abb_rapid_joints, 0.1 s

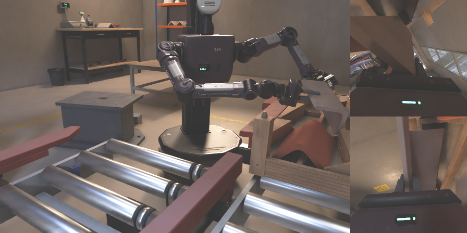R joints 59 -5 -75 73 -5 -11 -24, 535 351 636, 41 91 -9, -20 -1 -98, 18. L joints 35 113 -84 105 50 33 59, 458 472 643, 87 -50 -6, 43 67 61, 31. Torso joints 288. Camera 1549 -482 919, -93 19 -31, 20 98 0
T_ROB_R: MoveAbsJ [58.7,-4.9,-75.2,73.4,-5.4,-11.5,-24.2], vmax, fine, tool0;
T_ROB_R: g_MoveTo 17.6;
T_ROB_L: MoveAbsJ [35.1,112.8,-83.9,104.9,49.6,33.3,58.8], vmax, fine, tool0;
T_ROB_L: g_MoveTo 30.8;
Set_torso [288.2];

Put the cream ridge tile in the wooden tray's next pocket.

T_ROB_R: MoveAbsJ [57.9,-4.7,-76.3,73.0,-3.4,-10.0,-26.1], vmax, fine, tool0;
T_ROB_R: g_MoveTo 0.0;
T_ROB_L: MoveAbsJ [35.6,110.6,-85.7,103.4,52.2,32.7,59.4], vmax, fine, tool0;
T_ROB_L: g_MoveTo 0.4;
